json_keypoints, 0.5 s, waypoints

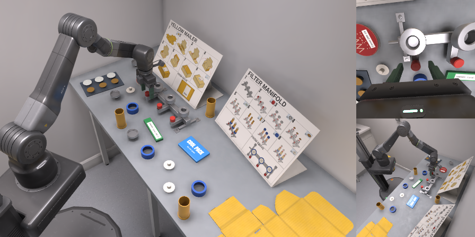R 677 -137 64, 0 0 -100, -50 -87 0, 68. Base. Camera -348 -769 1087, 64 29 -71, 41 -91 0
{"arm": {"points": [677.3, -137.2, 184.2, 699.0, -99.4, 64.1, 655.4, -175.5, 64.4]}, "base": [0.0, 0.0, 0.000]}

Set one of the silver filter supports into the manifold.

{"arm": {"points": [672.6, -121.3, 208.8, 694.1, -83.3, 88.7, 650.6, -159.4, 88.8]}}
